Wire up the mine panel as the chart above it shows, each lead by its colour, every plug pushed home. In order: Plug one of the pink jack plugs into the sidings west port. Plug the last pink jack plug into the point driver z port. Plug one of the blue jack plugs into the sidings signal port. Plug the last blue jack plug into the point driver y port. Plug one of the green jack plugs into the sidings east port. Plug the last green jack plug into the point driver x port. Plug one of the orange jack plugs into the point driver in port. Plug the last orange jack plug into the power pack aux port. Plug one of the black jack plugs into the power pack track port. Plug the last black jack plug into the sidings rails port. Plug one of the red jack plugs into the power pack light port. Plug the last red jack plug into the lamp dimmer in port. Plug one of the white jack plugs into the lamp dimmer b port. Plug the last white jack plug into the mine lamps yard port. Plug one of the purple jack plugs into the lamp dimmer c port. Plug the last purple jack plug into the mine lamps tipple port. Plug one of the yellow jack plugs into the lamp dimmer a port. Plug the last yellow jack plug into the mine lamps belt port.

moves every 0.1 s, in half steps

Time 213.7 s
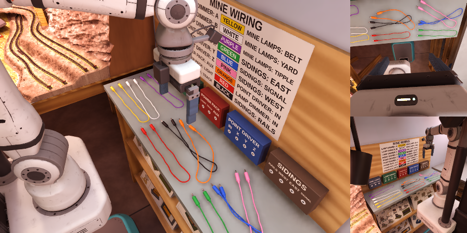C543 R499600362501600500552500415110e407530349

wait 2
R500498500
Re500510500
Re498518499
Re497524500
Re498526499
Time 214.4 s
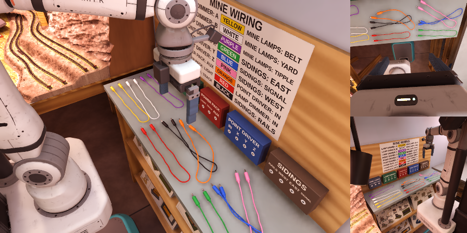C543 R499599362501600500552500415110e407534349

Re498528499
Re500532500
Re500536500
R500498500e500540500
Re502542501
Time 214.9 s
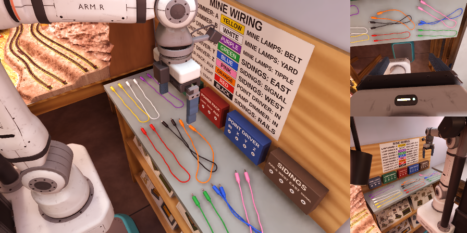C543 R499599362501600500552500415110e406542349

Re503542500
Re504542501
Re504542501
Re507542501
Re507542501
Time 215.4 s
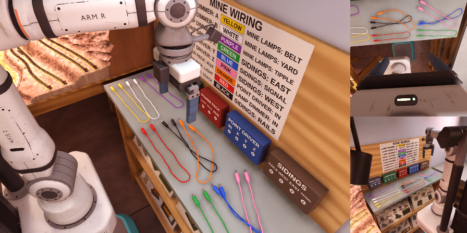C543 R499599362501600500552500415110e407554349

Re509542502
Re509542502
Re510542500
R502502501e512542502
Re512542502
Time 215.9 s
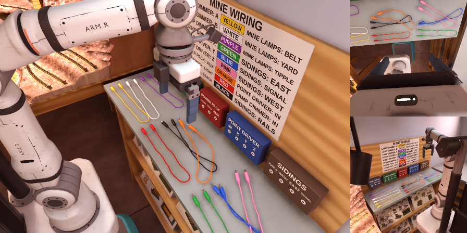C543 R499599362501600500552500415110e410565350

Re512536502
Re509528502
Re507522501
Re507518501
hold
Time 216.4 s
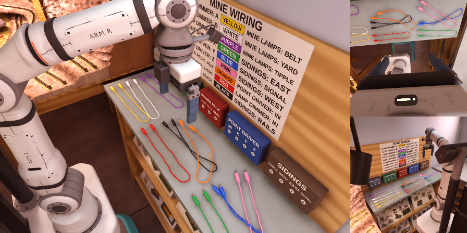C543 R499599363501600500552500415110e412572350

Re503510500
hold
hold
hold
hold
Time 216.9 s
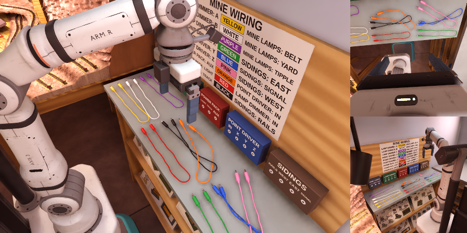C543 R499599363501600500552500415110e412574350

R507508501501498498488
R516518500502494497477
R533534501505488494500
R547550502509482489473
R563564501511476486500
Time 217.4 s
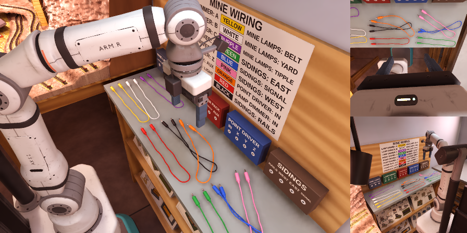C543 R507608363507600505561500421080e414574350

R573574502512472484480
R580580502514470483500
R580582502515470484486
R579582504517470485500
R579582504518470487485
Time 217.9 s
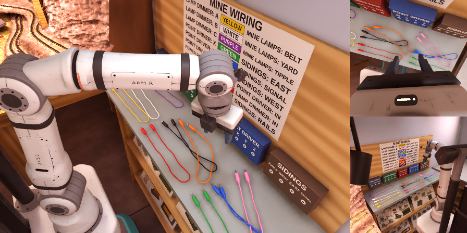C543 R528629364516596522580501440049e424574350

R579580504520470485500
R579580504518472487485
R579580504520472488500
R577582503520472491500
R563586501516476492500
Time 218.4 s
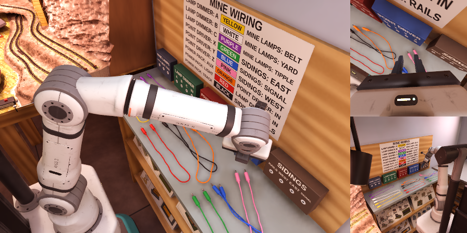C543 R548651364516589542593501463029e445579348

R547590502512482494500
R526580503508490496500
R513566500504496498500
R503544500
R500528500
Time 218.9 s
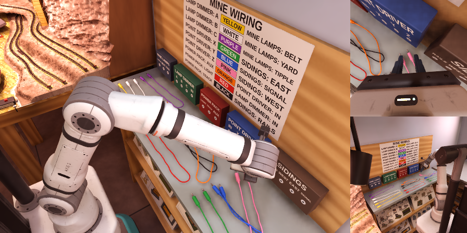C543 R553668365515587548595501469029e458585346

R500512500
hold
R500500500
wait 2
R502506501
R506516502
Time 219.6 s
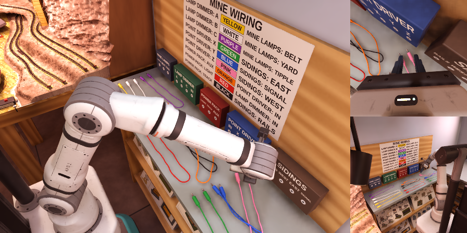C543 R553669365515587547595500469029e458585346

R509532505
R509542507
R506540505
R502530501
R500518500
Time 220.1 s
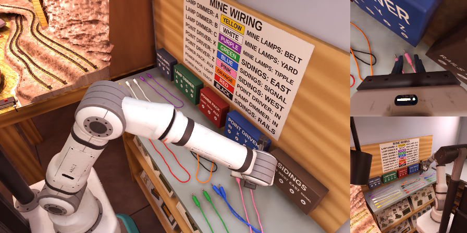C543 R555679366515587547595501469029e463588346

R500508500
hold
hold
R498500499500500500471
hold
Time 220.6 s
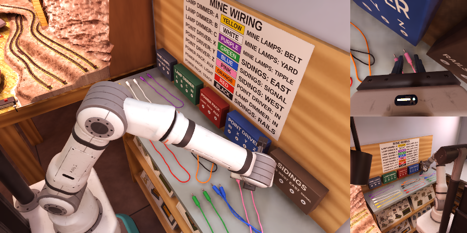C543 R555680366515587547595500469029e463588346

R500500500
hold
hold
hold
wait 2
R495494496
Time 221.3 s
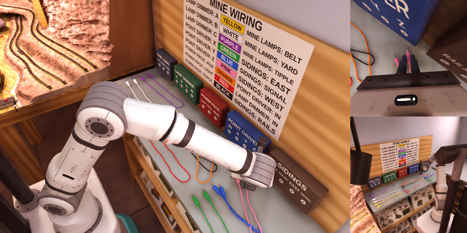C543 R555680366515587547595500469011e463588346

R489486494
R480466489
R474448484
R474426482
R479414481500506500500
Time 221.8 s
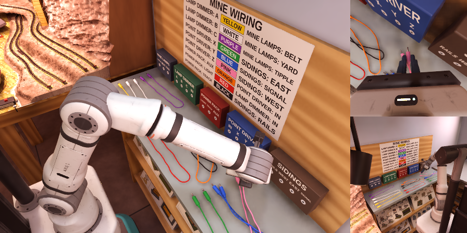C543 R550669363515587547595500469011e455584345

R495430468500524500500
R509458451500544500500
R519484441500554500500
R522496441500558500500
R523502442500560500500
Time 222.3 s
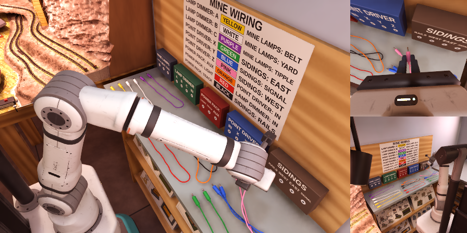C543 R551659352530587540580500440011e446580344

R528504446500558497500
R539508470498544499500
R549512496500526500500
R543514511500512500500
R523508510
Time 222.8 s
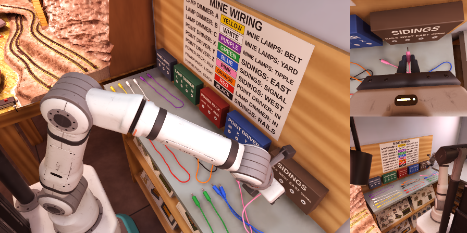C543 R562661344543586526551501414011e450581344

R508502506
hold
hold
R498498499
hold
hold
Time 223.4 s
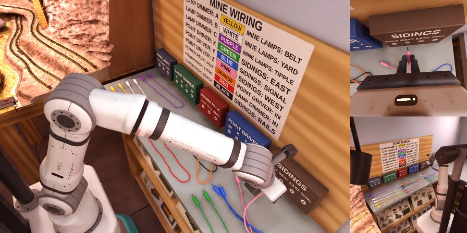C543 R563661345544586526551500414011e450582344

R509498505
R517498508
R519500508
R517500508
R515498510
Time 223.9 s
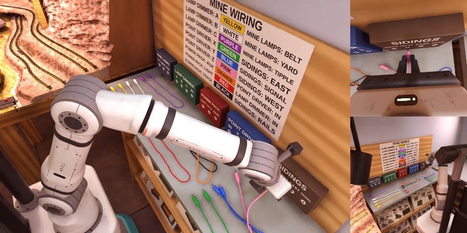C543 R567661347543586526551500414011e453583344

R520500513
R523502513
R521500512
R518500509
hold
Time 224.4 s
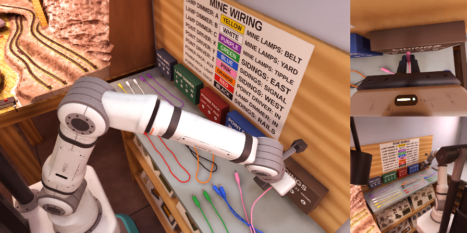C543 R569661348542587526551501414011e456584345

hold
R506500502
R498500499
R497500498
hold
hold
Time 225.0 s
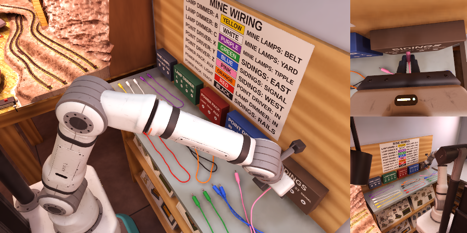C543 R569661348544586526551500414011e455583344

R497500498500500500514
R497500498500500500510
hold
hold
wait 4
R495490496
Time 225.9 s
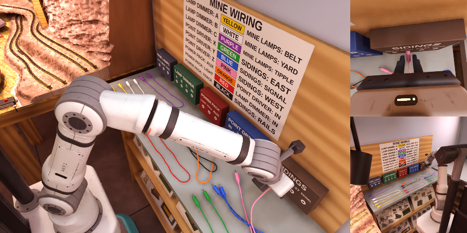C543 R568661348544586526551500414021e455583344

R488478493
R475460493499492502500
R464452497496482505500
R463468511494464508500
R466490527493450509500
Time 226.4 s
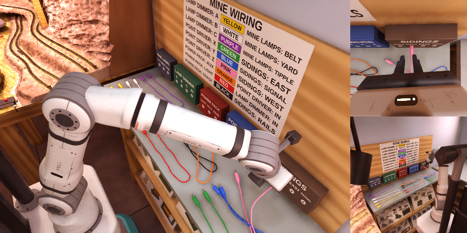C543 R563653347540587528559500419021e450581344

R470504535491444511500
R467504538490442510500
R467502538488442508500
R469504536488442506500
R470504535488442506500
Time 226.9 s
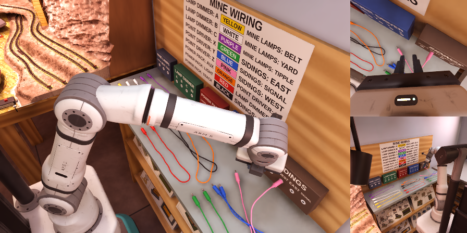C543 R553654357513593533593500464021e454583346

R470504535486444504500
R471514533488448503500
R475526528489454501500
R485532516494472501500
R495528506
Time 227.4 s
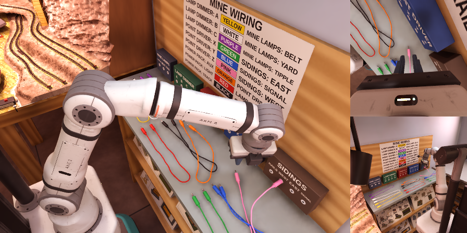C543 R547658365499597526600500506021e456584350

R498516499500498500500
hold
hold
hold
R500506500
R500514500
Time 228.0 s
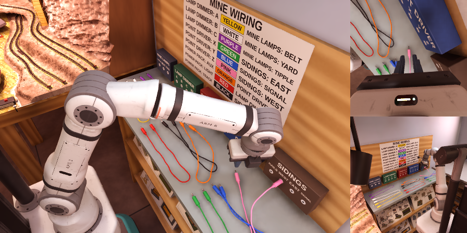C543 R547661365498597526600500507021e457584350

R500528500
R502540501
R500552503500502500500
R500560503
R499558502
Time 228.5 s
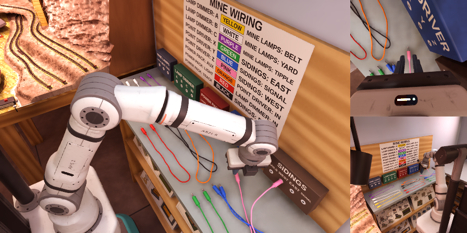C543 R547672365498597526600500506021e460586350

R500548500
R500532500
R500518500
R500508500
hold
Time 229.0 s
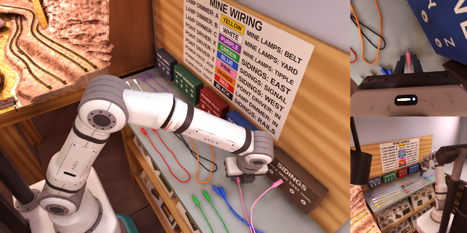C543 R547680365498597526600500506021e462587350

hold
R500500500500500500479
hold
hold
hold
hold
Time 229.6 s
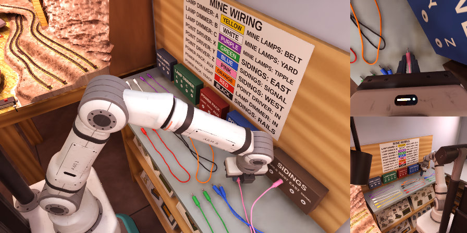C543 R547681365498597526600500506011e462587350

hold
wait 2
R498486499
R498468499
R498442499
R498422499500502500500
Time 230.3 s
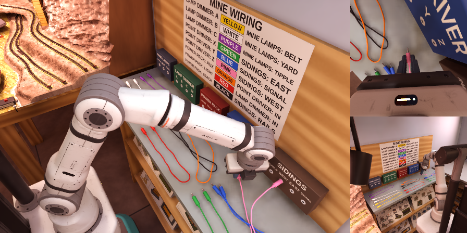C543 R547674365498597526600500506011e460586350

R496412499500512500500
R493420499500524500500
R493452499500540500500
R493484499500552500500
R492502501500558500500
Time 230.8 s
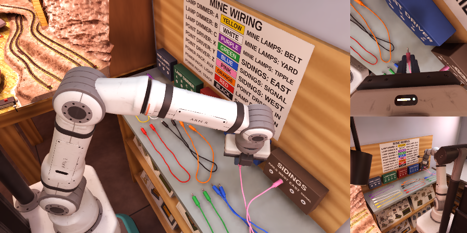C543 R545659365505597525599500483011e451582350

R490502500500560500500
R490502500500560500500
R492502501500558500500
R492502501499558502500
R496504502499556502500
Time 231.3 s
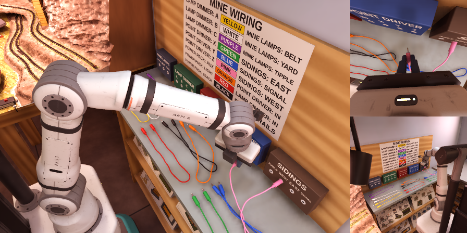C543 R543659365518597519572500431011e443578351

R516508512500546500500
R534514525500532500500
R535514523500518500500
R523508516
R509502505
